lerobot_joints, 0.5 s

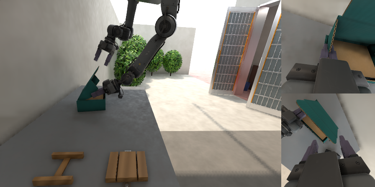R joints 3 28 -71 114 47 -73 -28, 314 -70 275, 43 4 -90, 76 -56 34, 67. L joints -9 -4 -37 45 36 21 21, 369 72 101, 91 -6 -41, -6 -100 1, 6. Torso joints 746. Base. Camera 360 835 362, -32 -89 -32, -94 33 5
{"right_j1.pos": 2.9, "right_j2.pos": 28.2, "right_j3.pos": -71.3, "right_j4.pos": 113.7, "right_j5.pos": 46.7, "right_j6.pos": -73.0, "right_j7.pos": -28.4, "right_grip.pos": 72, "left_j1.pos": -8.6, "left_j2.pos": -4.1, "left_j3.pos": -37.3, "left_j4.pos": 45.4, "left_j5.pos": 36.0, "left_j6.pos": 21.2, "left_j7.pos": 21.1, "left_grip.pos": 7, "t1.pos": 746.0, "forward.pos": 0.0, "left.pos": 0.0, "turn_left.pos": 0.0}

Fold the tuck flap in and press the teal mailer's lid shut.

{"right_j1.pos": 9.5, "right_j2.pos": 11.9, "right_j3.pos": -61.2, "right_j4.pos": 98.2, "right_j5.pos": 23.8, "right_j6.pos": -84.6, "right_j7.pos": -46.3, "right_grip.pos": 81, "left_j1.pos": -8.6, "left_j2.pos": -4.2, "left_j3.pos": -37.2, "left_j4.pos": 45.2, "left_j5.pos": 36.0, "left_j6.pos": 21.3, "left_j7.pos": 21.2, "left_grip.pos": 0, "t1.pos": 746.0, "forward.pos": 0.0, "left.pos": 0.0, "turn_left.pos": 0.0}
